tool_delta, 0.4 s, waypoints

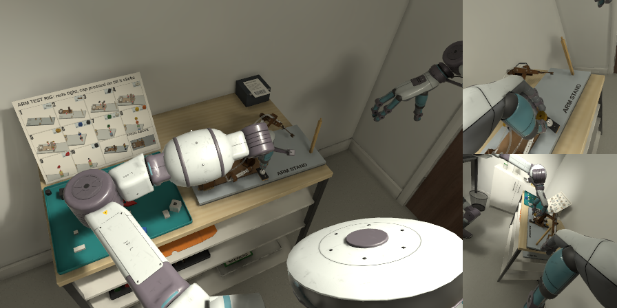R 606 793 904, -1 100 0, -100 -1 -1, 119, tips 21 -14 152, 30 130 154, 6 130 155. L 146 903 783, 6 100 2, -15 3 -99, 16, tips 21 -38 153, 33 -77 155, 8 -73 154. Base. Camera 1015, 3 75 67, 100 -4 0

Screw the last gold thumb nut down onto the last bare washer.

R501501499t500500500i500500500m500500500 L502490506501500497486t501489498i499508498m500504498 B500500500
